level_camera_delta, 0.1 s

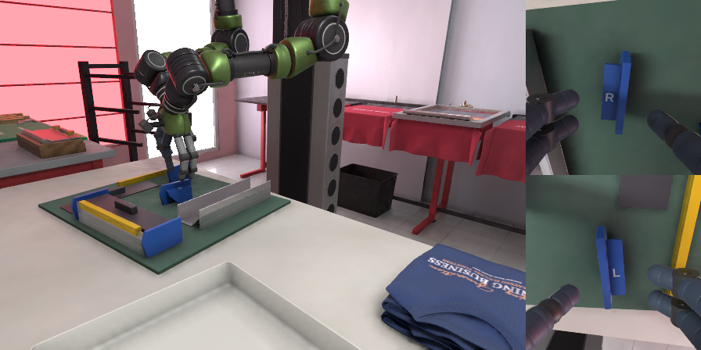R -240 249 972, 0 100 0, -88 0 48, 54, tips 0 -36 145, 12 35 147, -12 35 147. L -200 250 809, 0 100 0, -67 0 75, 55, tips 0 36 145, 12 -35 147, -12 -35 147. Base. Camera 341, 0 31 95, 100 -1 0

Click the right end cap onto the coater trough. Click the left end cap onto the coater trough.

R501528501500500500492t500505500i500495500m500495500 L500527500500500500492t500495500i500505500m500505500 B500500500
